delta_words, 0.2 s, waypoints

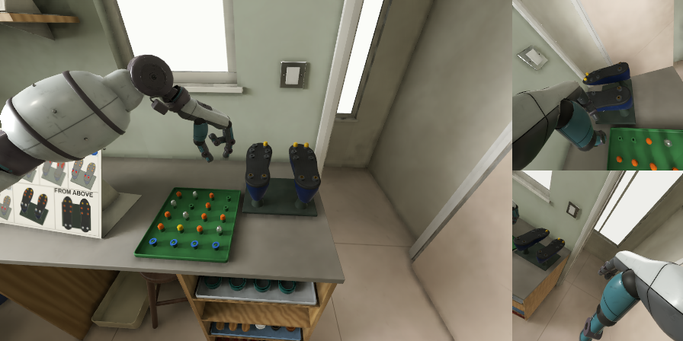R 449 45 202, 0 100 0, 5 0 100, 119, tips 21 -14 152, 30 130 154, 6 130 155. L -114 307 506, 1 100 2, -90 2 -43, 14, tips 22 -34 154, 23 -82 155, 9 -54 92. Base. Head 3 36. Camera 514, 0 59 81, 100 0 0

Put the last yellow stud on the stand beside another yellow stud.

R right 0 tipaway 0t500500500i500500500 L left 34 down 30 near 34 tipnear 1 close 1t500500500i500500500m500500500 B500500500
